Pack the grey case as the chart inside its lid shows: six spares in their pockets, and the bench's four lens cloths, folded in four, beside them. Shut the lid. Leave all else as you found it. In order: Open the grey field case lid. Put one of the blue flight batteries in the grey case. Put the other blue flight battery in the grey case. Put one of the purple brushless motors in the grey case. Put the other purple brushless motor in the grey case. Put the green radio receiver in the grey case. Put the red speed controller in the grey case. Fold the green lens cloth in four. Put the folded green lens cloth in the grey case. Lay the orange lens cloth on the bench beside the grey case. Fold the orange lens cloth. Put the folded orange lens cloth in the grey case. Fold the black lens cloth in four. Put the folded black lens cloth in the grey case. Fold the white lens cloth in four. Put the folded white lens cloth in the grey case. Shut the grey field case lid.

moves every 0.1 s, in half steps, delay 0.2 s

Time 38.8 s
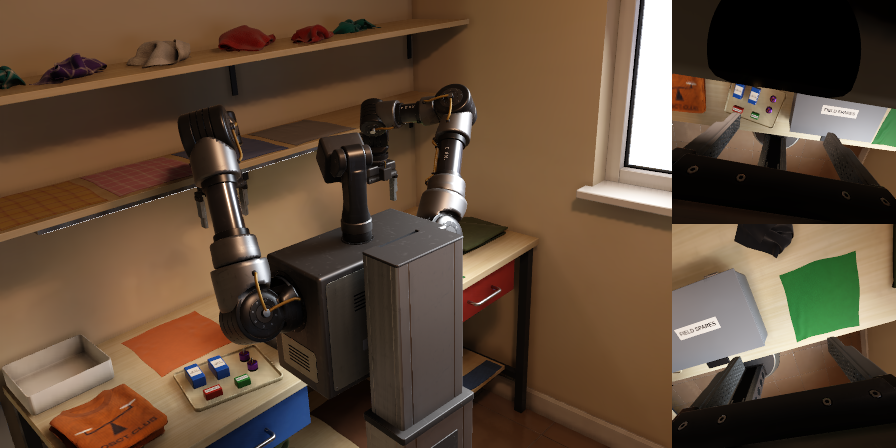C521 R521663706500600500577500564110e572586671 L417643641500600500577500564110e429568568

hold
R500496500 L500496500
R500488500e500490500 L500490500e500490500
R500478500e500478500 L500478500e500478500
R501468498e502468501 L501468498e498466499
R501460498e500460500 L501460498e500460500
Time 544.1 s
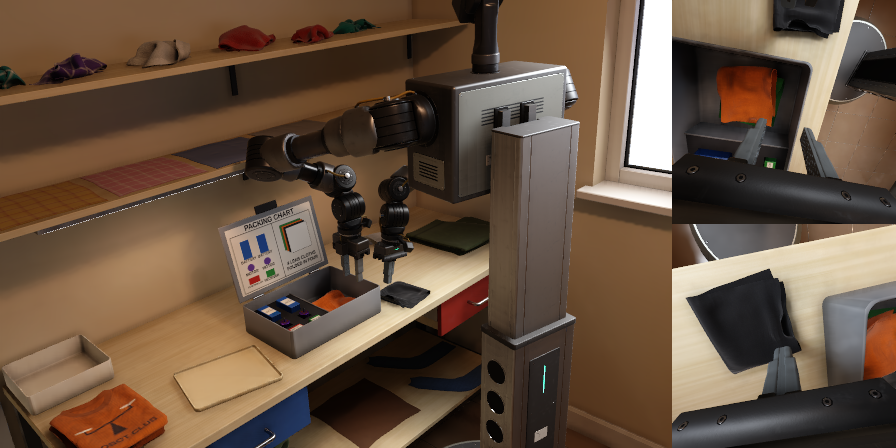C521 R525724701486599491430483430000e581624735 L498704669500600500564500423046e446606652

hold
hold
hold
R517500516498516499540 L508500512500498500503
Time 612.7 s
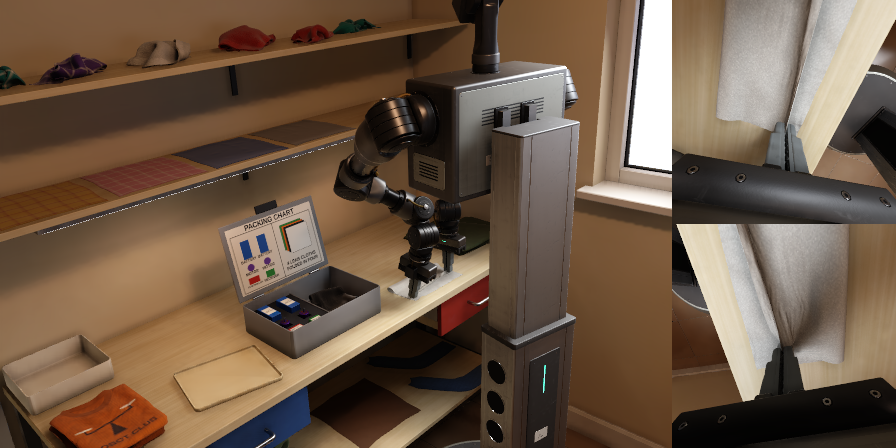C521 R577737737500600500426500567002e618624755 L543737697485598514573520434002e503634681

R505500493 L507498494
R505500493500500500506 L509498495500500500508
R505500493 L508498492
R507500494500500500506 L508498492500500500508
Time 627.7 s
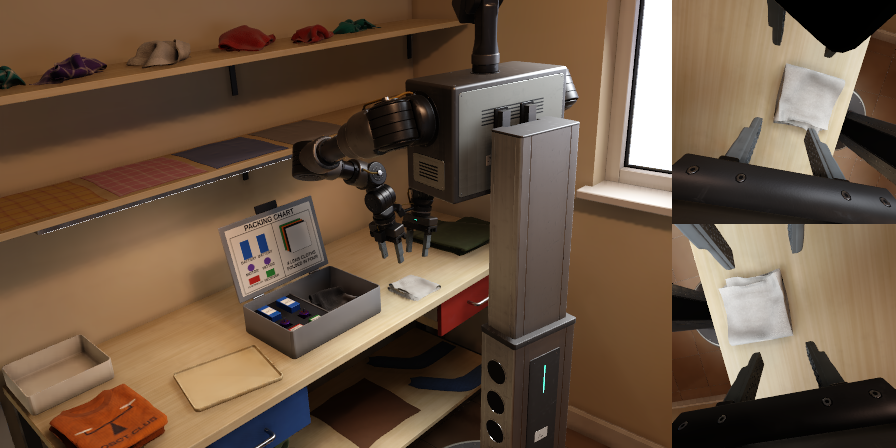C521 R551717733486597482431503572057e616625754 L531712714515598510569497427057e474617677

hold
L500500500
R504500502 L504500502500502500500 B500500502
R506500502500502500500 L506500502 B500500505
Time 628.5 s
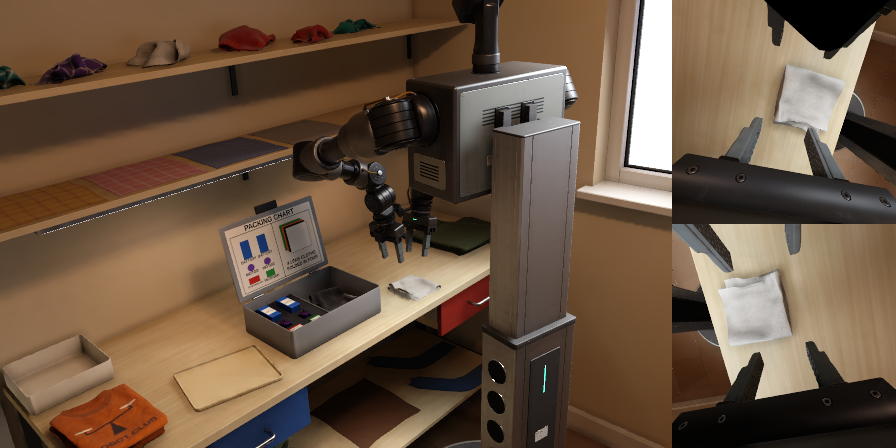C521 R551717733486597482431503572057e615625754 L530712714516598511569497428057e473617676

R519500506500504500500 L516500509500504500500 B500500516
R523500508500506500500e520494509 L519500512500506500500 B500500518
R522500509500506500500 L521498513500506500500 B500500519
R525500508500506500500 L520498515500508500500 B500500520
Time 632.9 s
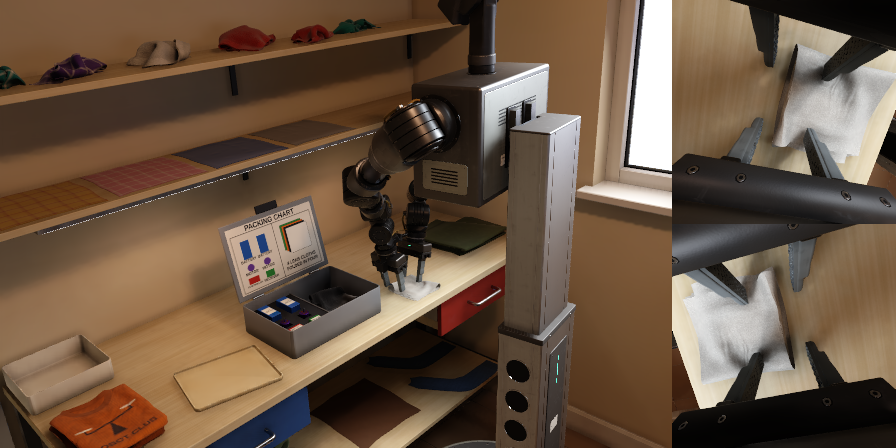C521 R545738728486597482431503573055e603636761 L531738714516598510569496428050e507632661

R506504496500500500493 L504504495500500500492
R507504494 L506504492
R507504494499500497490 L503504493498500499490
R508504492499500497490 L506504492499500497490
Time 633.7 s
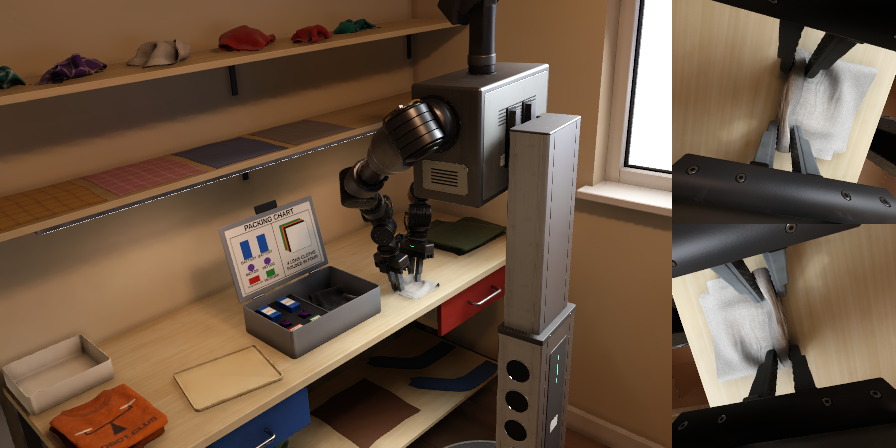C521 R548738726488597480431506572019e603636761 L534738712518598509569494427019e505632660

R509504495497500497494 L506506492496500498494
R509504495499500497494 L506506492498500499494
R506504496
L501506494
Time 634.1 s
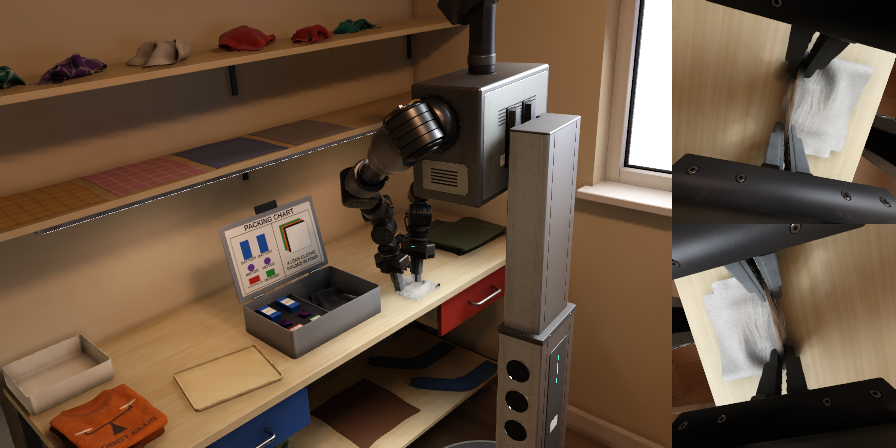C521 R549738724489597479432508572007e603636761 L535738711520598507568492428004e506632660

hold
hold
R508478497503500503500e510486513 L504480491501500503500
R512454492506500507500 L507454488505500504500
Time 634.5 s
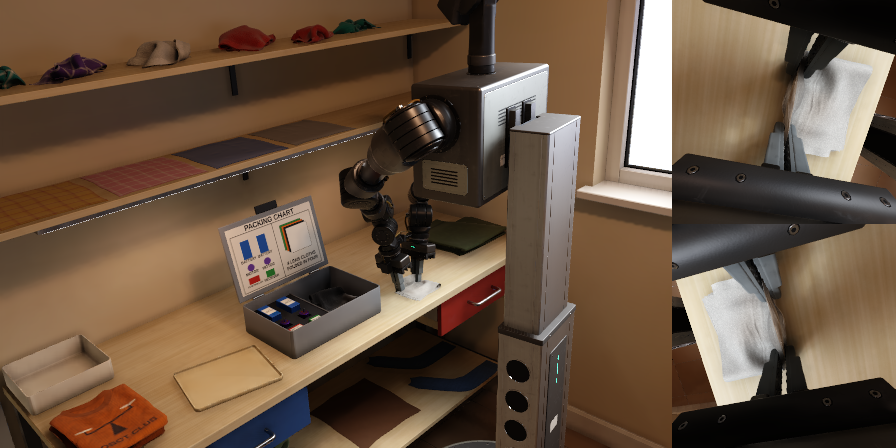C521 R549738724489597479432508572007e604636761 L535738711519598508568492428004e505632659

R512438488508500508500 L510438487508500508500
R514436482507500505500 L513436484508500508500
R513434484505500504500 L513434484505500504500
R510436487 L508436486504500502500
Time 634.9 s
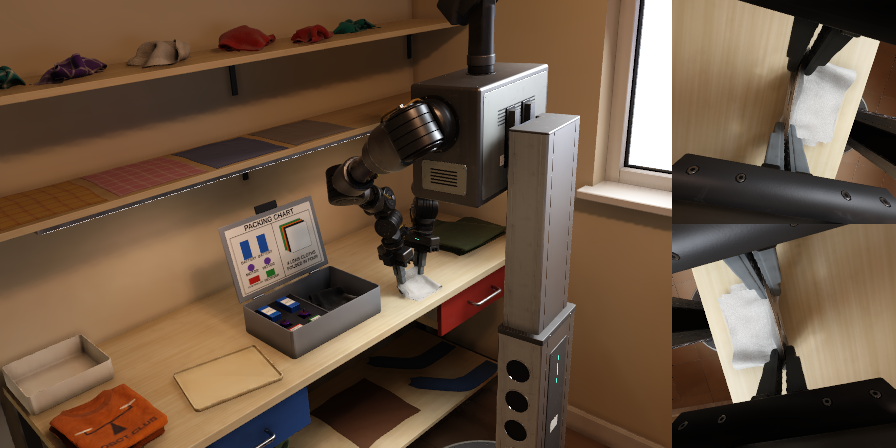C521 R551728722485597483431502573007e607633764 L537729708515598511569497427003e497629658

R503436488 L505436487
R498436488500500500500 L501436487
R495438487 L495438487
R489440485 L489440485
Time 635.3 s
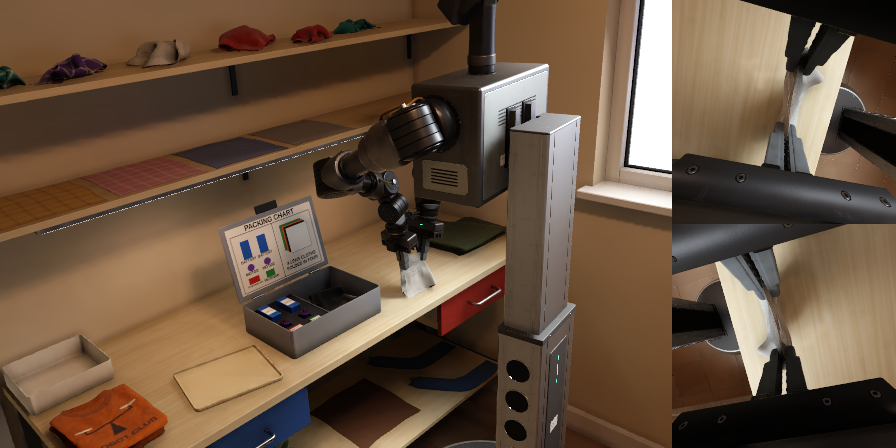C521 R553715719484597484431500573007e609627768 L539715706514598514569500427003e489624657

R479442478e453470508 L481442479
R471446472 L470446474
R465450470 L465450470
R461456468 L461456468
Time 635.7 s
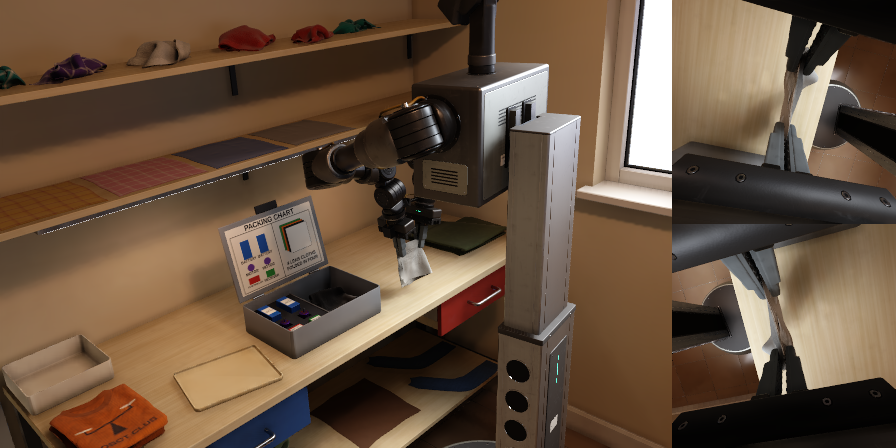C521 R550702716483597485431500573007e604622770 L536702702514598514569500427003e482617656

R458460467e423466491 L459460468
R458466467e420460488 L458466467
R455470463e420462483 L452472464
R452476464e424462480 L452476464
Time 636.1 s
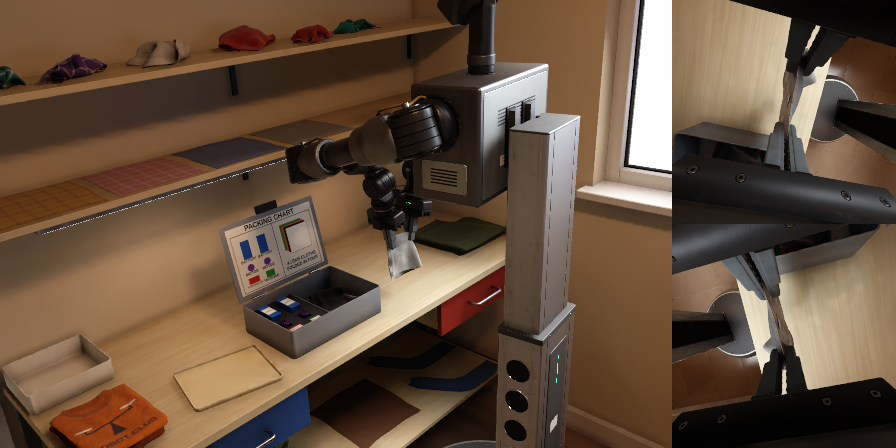C521 R542693709484597485431500573007e590616769 L527693695514598514569500427003e472611650

R469486476e450472485 L469486476
hold
hold
R505500504
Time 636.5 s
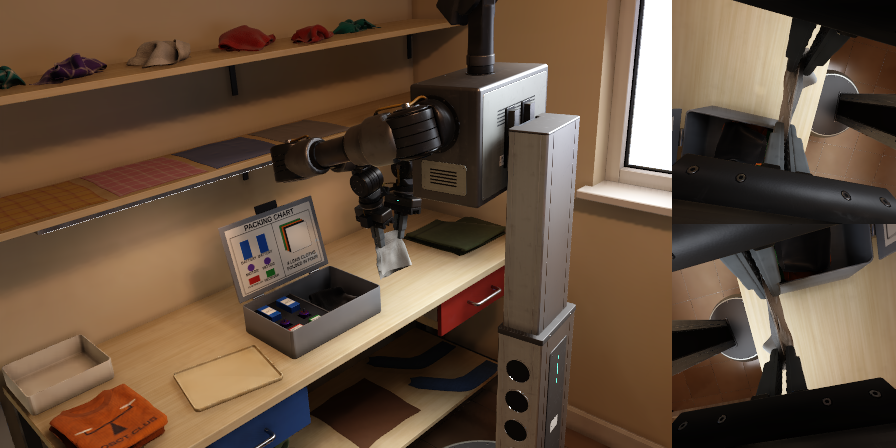C521 R534689703484598485431500573007e575609765 L519689689514598514569500427003e464607643

hold
hold
L497500497
R495500496 L497500497
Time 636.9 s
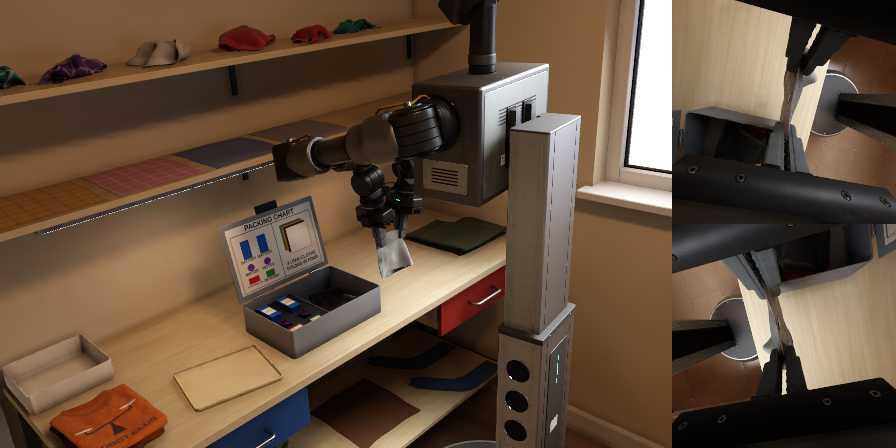C521 R535689703484597484431500573007e575609765 L520689690514598513569500427003e464607643

hold
L500500500
hold
hold
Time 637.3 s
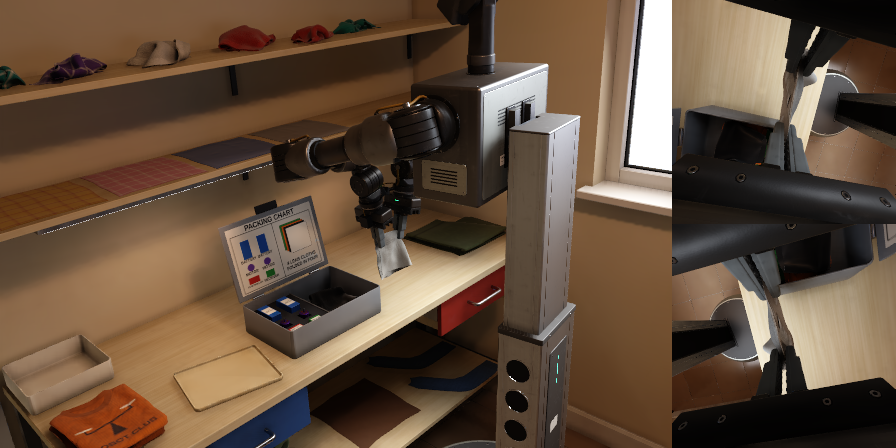C521 R534689703484597484431500573007e575609765 L520689689514598514569500427003e464607643

hold
hold
R475500487 L475500487
R449500472 L448500474
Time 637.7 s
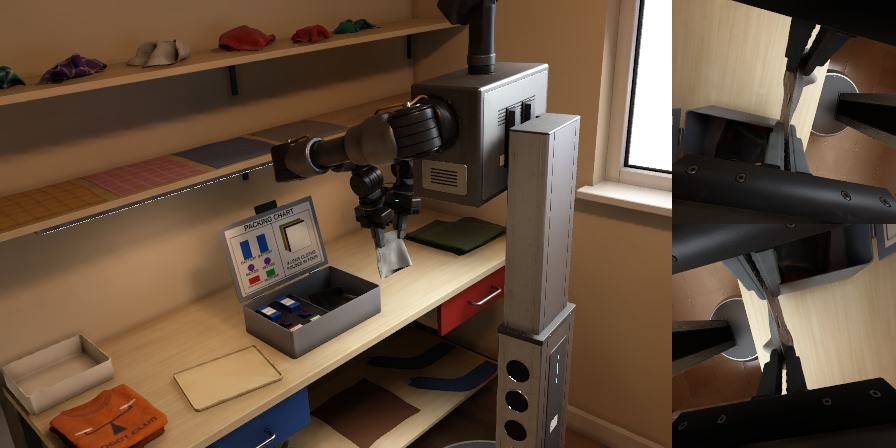C521 R534689703484597484431500573007e575609765 L519689689514598514569500427003e464607643

R433500463 L434500465
R433500463 L433500463
R436498466 L437500464
R441498470 L440500468
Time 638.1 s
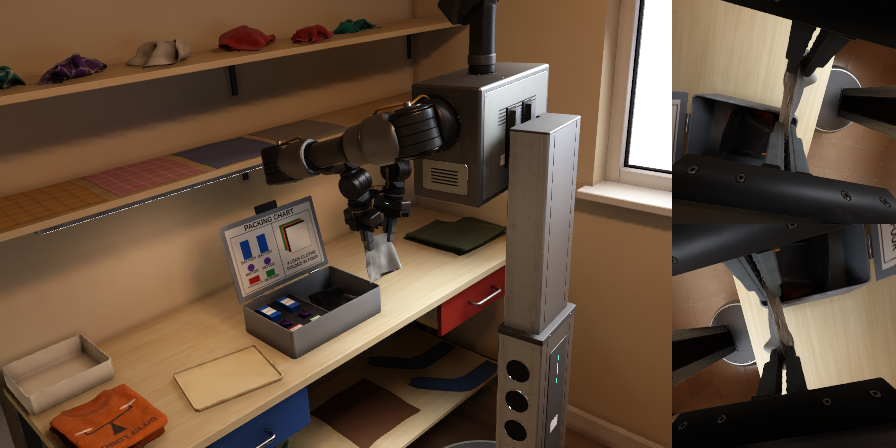C521 R524689697484597484431500573007e567609760 L509689684514598514569500427003e458606635

R441498470 L441500470
R438500467500502500500 L439500470
R432504465 L432504465
R429510463e451496447 L427510462e476486444
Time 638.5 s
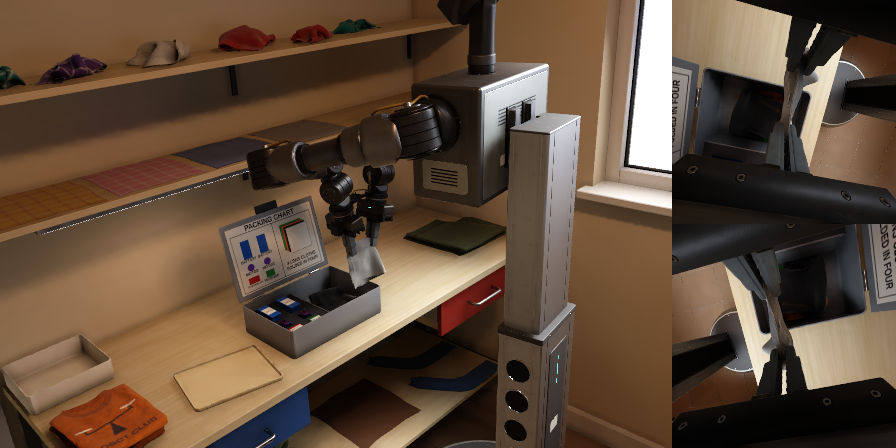C521 R511689691484597484431500573007e556609751 L497689677514598514569500427003e451605623

R440516468 L437516469e483492454
R456524481 L456524481
R477542492 L479542493
R492560503 L493558501499500502500
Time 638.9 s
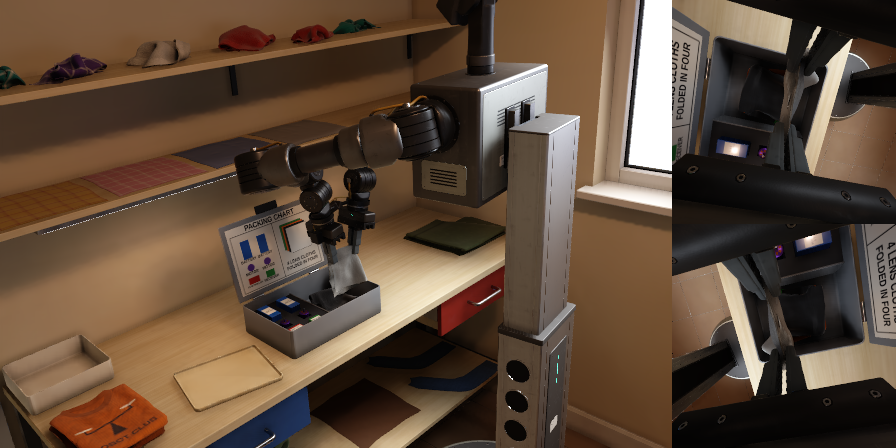C521 R497692683485598485432501573007e547609741 L483692670514598514569500427003e447603611

R498570506501500503500 L498570506
R494572508503500503500 L494572508501500503500
R484568517504500506500 L484568517505500504500
R476560527508500508500 L474560526508500508500
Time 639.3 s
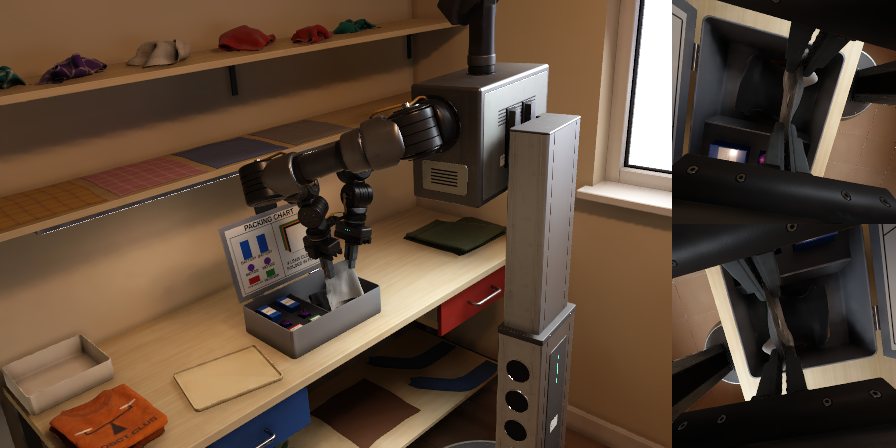C521 R495704684484598485432500573007e546615736 L481704670514598513569500427003e448609610

R471556533509500508500 L469556532509500508500
R470554535509500508500 L470554535511500509500
R469554537509500510500e499518478 L470554535511500509500e517528516
R471550533509500510500 L471552531509500508500
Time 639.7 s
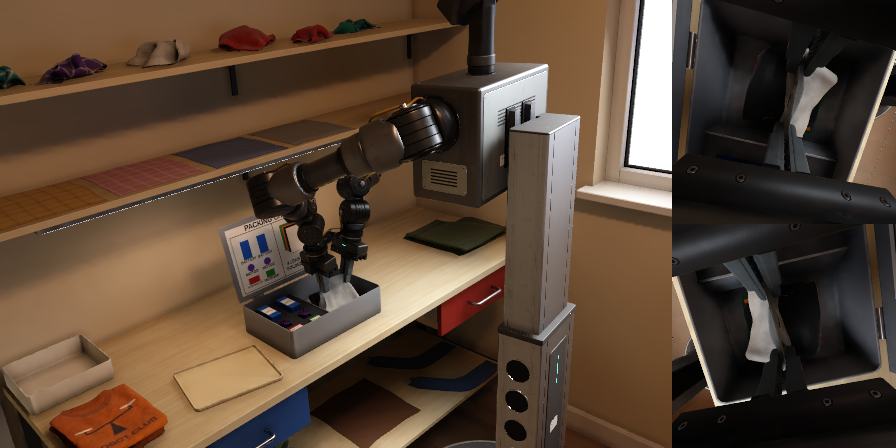C521 R490717689479597490432493573007e547622732 L475717676509598518568507427003e452617612

R481530520 L480530522
R493510506 L495510507501500503500
hold
hold
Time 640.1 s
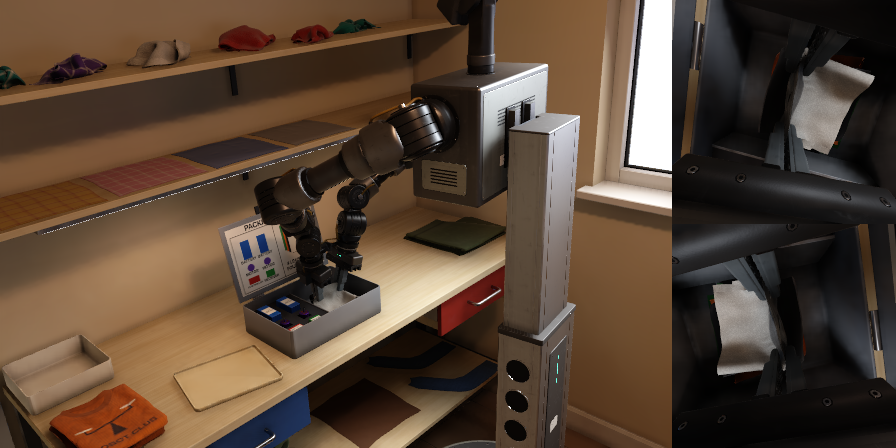C521 R485725695474596494432486572007e547626728 L470726681505597523568513428003e456623615

L500500500
R502500501
R504500502
hold
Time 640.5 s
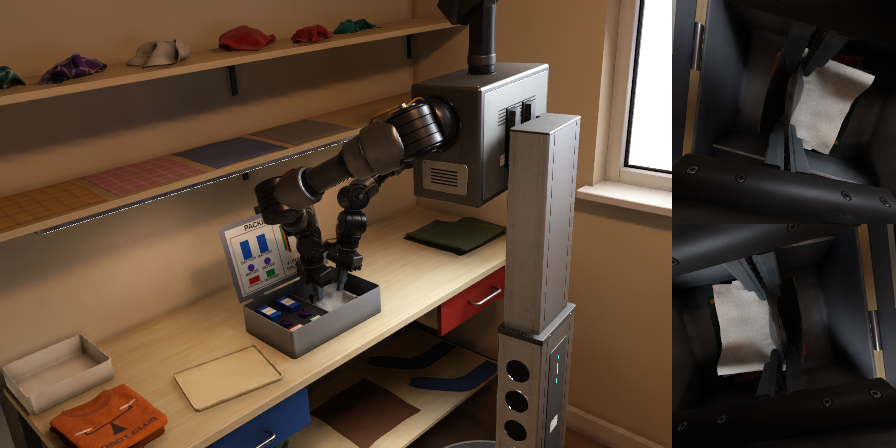C521 R485725695474596494432486572007e547626728 L471726681505597523568514428003e456623615

hold
hold
R498502504500500500507 L497502503500500500511
R495506507500500500516 L495506507500500500520
R492508508 L494506508
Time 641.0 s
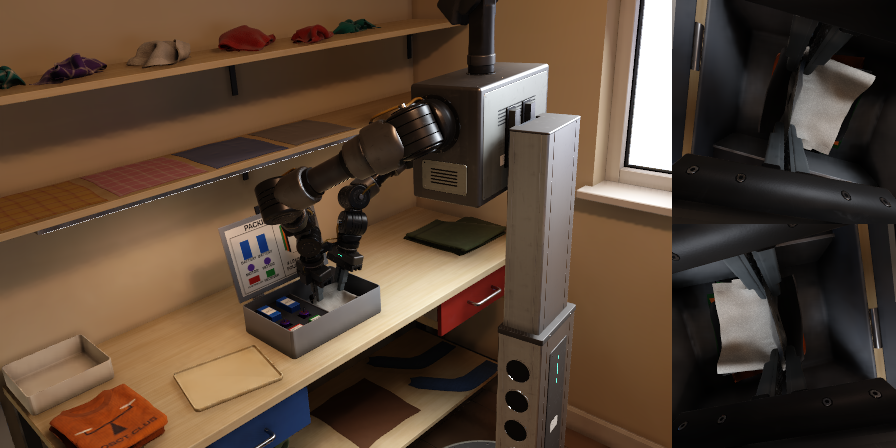C521 R485725695474596494432486572007e547626728 L471726681505597523568514428003e456623615

R492506508500500500512 L494506508500500500528
R492502508 L492502508
R492500508500500500511 L492500508500500500511
R492500508 L492498509
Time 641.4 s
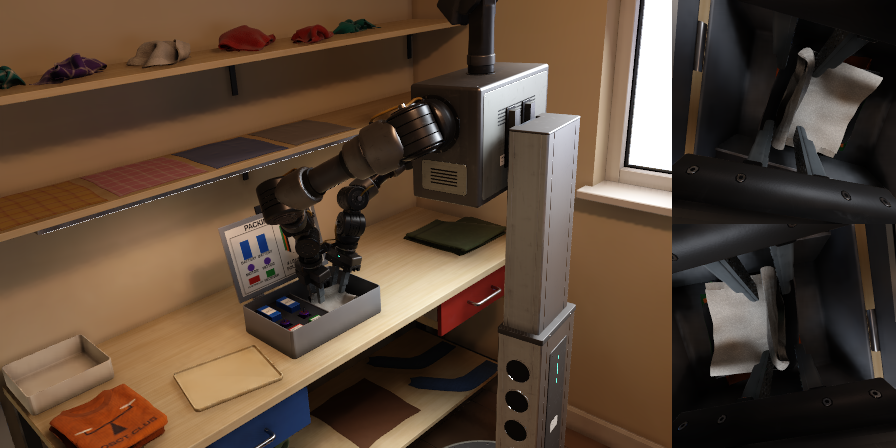C521 R484727696474596494432486572033e547626727 L469727683505597523568514428034e457623617

R492498509 L492500509
R491498511 L489500511
R488498512 L488498512
R488500512 L488498512
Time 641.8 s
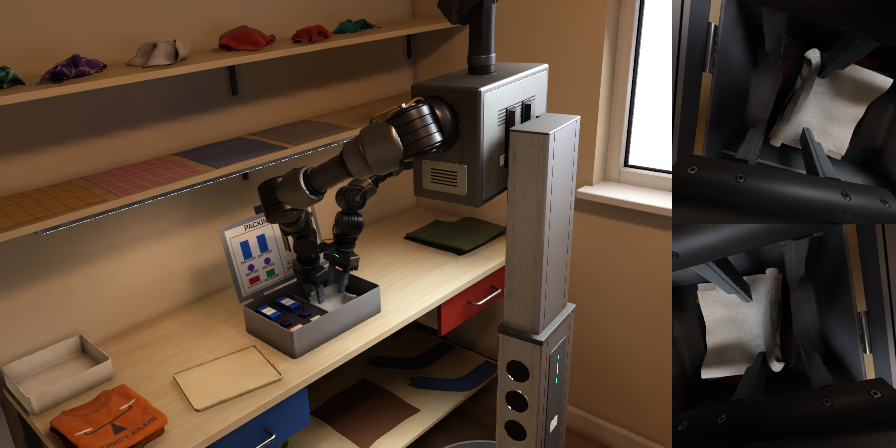C521 R482727698474596494432486572044e547626726 L468727684505597523568513428045e457623619

R489498511 L491498511
R495492507 L493492506
R499482502 L499482502
R503466499 L503466497
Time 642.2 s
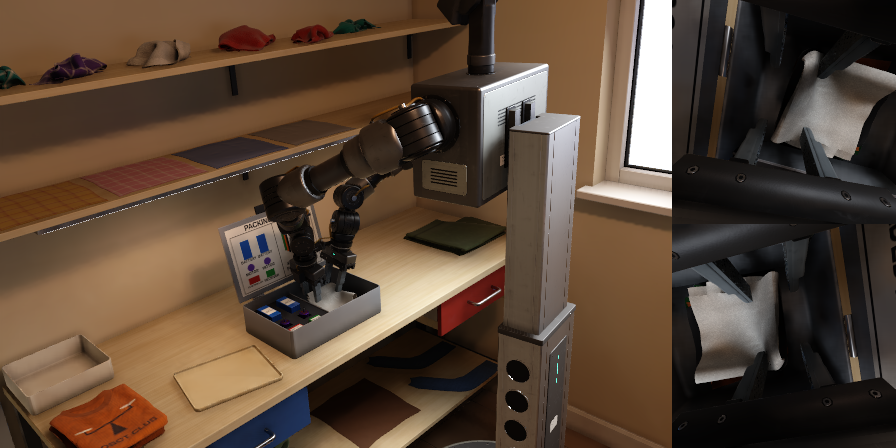C521 R480727700474596494432486572044e546626725 L465727687505597523568513428045e458623621

R505450493 L507452494
R511434489 L509434489
R514428487e498458534 L513428486e471456477
R511452489 L509452489e480468485
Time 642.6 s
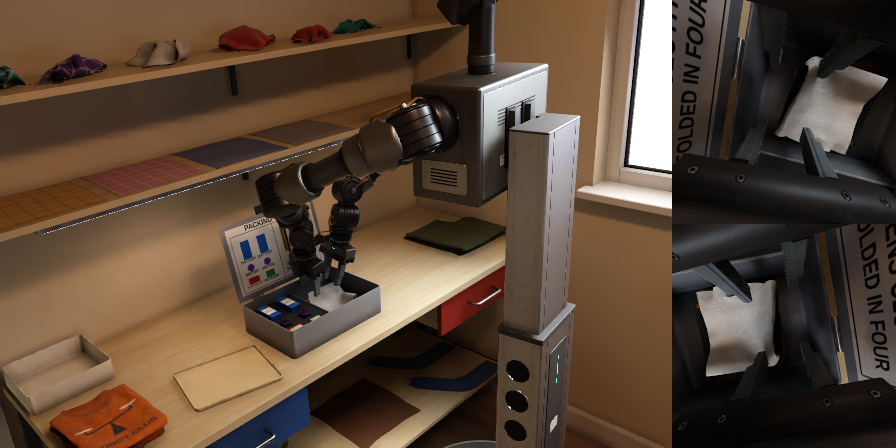C521 R480720700474596494432486572044e546622729 L465720687505597523568514428045e455619619

L504482495500500500500
R500500500
hold
hold
